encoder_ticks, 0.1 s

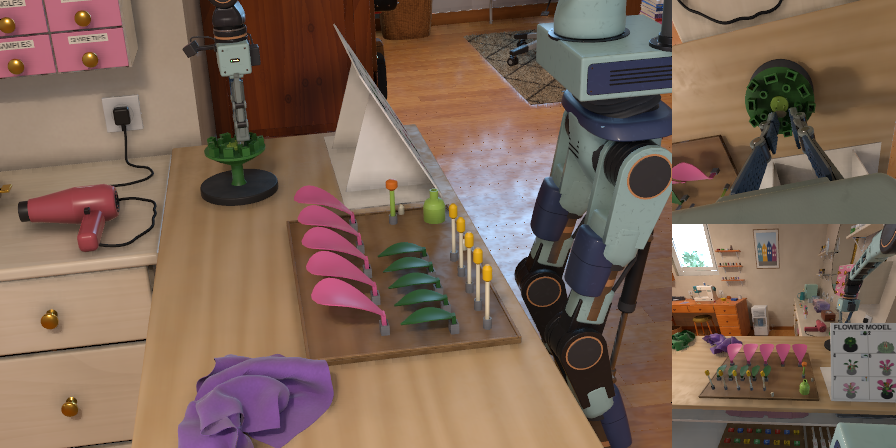R joints 7 70 -2 45 2 66 -13, 705 -92 913, 0 0 -100, 8 -100 0, 21. Torso joints 439. Base. Camera 650 1708 1527, -6 -90 -42, -99 10 -7
2130,2840,2029,2559,2069,2794,1895,21,439,0,0,2048

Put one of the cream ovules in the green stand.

2131,2842,2028,2558,2069,2794,1894,21,439,0,0,2048
